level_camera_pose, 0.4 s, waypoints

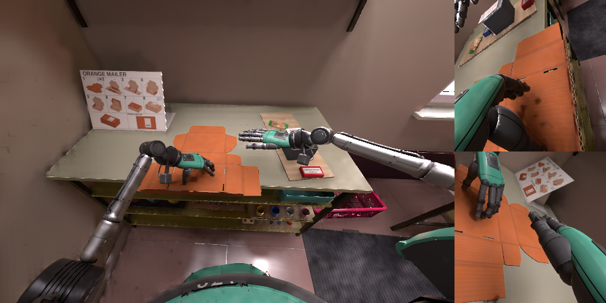R 132 439 398, -26 95 16, -82 -31 48, 30, tips 57 103 75, 27 144 97, 4 153 102, -18 144 99, -40 122 86. L -112 516 338, 2 100 1, -93 2 -37, 96, tips 15 12 123, 21 -106 124, 4 -106 125, -13 -107 122, -28 -104 102. Base. Head -7 44. Camera 549, 1 73 68, 100 -1 0
R533610349474595516418469548030t500500500i500500500m500500500r500500500l500500500 L472629334502600501407502463096t500500500i500500500m500500500r500500500l500500500 B500500500 E500500

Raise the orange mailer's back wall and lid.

R539613364474595516418469548030t499501500m500500499r500501499l500500499 L473633334502600501410502456096 E502499
